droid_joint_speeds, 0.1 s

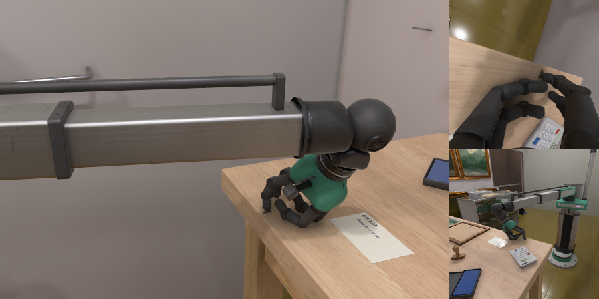R joints 13 278 278 27 -107 -120, 1012 -118 -5, -19 48 -85, -30 80 52, 0, tips 18 23 116, 18 37 146, -18 51 147, -18 20 110. Torso joints 755. Camera 664 -710 422, 33 86 -40, 93 -36 0

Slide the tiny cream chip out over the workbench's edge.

[-0.01, 0.012, 0.012, -0.01, -0.10, -0.20, 1.00, 0.000, 0.000, 0.000, 0.000, 0.000, 0.000, 0.000, 0.000, 0.000, 0.000, 0.000, 0.000, 0.000]
